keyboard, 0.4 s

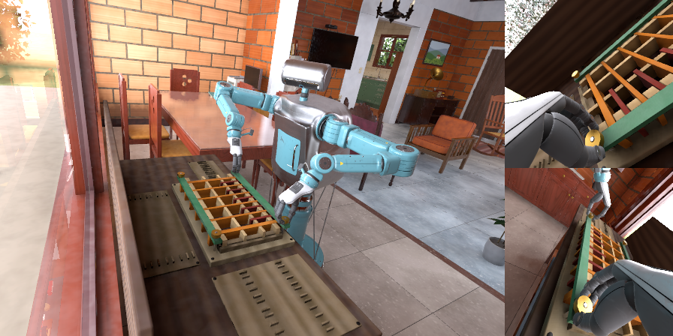R -12 518 1159, 0 100 0, 11 0 -99, 21, tips 15 29 124, 24 65 125, 6 64 125. L 178 517 793, 0 100 0, 82 0 57, 21, tips 15 -27 124, 24 -62 125, 6 -64 125. Base. Camera 586, 5 40 92, 99 -13 0

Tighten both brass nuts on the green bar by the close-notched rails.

R> x15 L> s1 e17 x15 thumb 0 -3 -1 index -1 2 0 middle 1 3 -1
